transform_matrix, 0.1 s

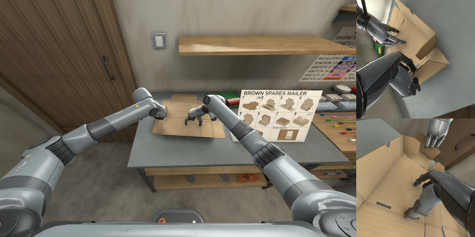R 631 -97 817, 2 3 -100, 21 98 3, 51, tips 17 -1 124, 28 90 125, 6 44 74, -13 41 66. L 630 139 879, 41 37 -83, -8 93 37, 0, tips 17 -34 107, 24 -49 107, 6 -45 63, -14 -43 56. Base. Head 0 48. Camera 122 1 1423, 67 0 -74, 0 -100 0
right matrix: -0.977 0.210 0.021 0.631 0.210 0.977 0.028 -0.097 -0.015 0.032 -0.999 0.817; gripper: 0.051; thumb: 0.017 -0.001 0.124; index: 0.028 0.090 0.125; middle: 0.006 0.044 0.074; ring: -0.013 0.041 0.066
left matrix: -0.907 -0.080 0.413 0.630 0.086 0.925 0.369 0.139 -0.411 0.371 -0.833 0.879; gripper: 0.000; thumb: 0.017 -0.034 0.107; index: 0.024 -0.049 0.107; middle: 0.006 -0.045 0.063; ring: -0.014 -0.043 0.056
base: 0.000 0.000 0.000
head: 0.001 0.837

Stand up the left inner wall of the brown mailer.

right matrix: -0.979 0.205 0.009 0.629 0.205 0.978 0.021 -0.099 -0.004 0.022 -1.000 0.792; gripper: 0.055; index: 0.028 0.096 0.125; middle: 0.006 0.044 0.073; ring: -0.013 0.041 0.065
left matrix: -0.903 -0.075 0.423 0.633 0.137 0.882 0.450 0.109 -0.407 0.465 -0.786 0.894; thumb: 0.020 -0.048 0.099; index: 0.023 -0.038 0.100; ring: -0.013 -0.043 0.056
base: 0.000 0.000 -0.001
